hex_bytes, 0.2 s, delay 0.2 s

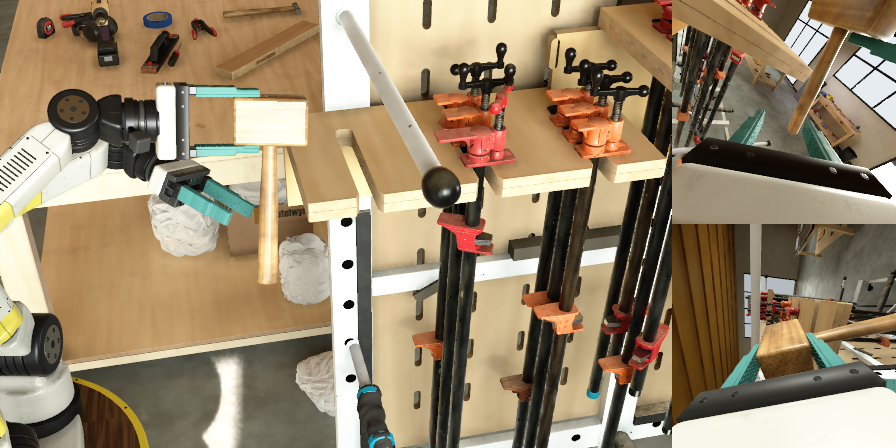R -143 659 1202, 97 13 22, -5 94 -34, 74. L -186 847 1228, 83 25 -50, -38 -39 -84, 66. Camera 2256, -1 58 81, 100 2 0

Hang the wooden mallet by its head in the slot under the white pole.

84C81B8128227EB8CA6A981885881C7E187D8F6673
